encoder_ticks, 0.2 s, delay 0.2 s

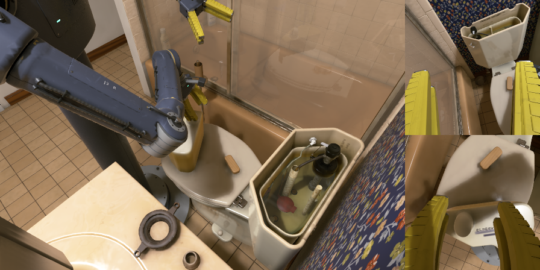R joints 40 -1 -100 97 60 -123 -15, 365 122 255, 40 -8 -91, -36 -93 -8, 70. L joints 26 77 -62 139 8 -28 -125, 448 240 535, 68 -59 -43, -71 -67 -21, 110. Camera 486 -601 978, -10 63 -77, 100 7 -7
2508,2038,915,3151,2735,648,1878,70,2344,2922,1346,3632,2142,1726,623,110

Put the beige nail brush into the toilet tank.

2522,2109,992,3124,2713,734,1923,71,2345,2922,1346,3633,2143,1725,623,110
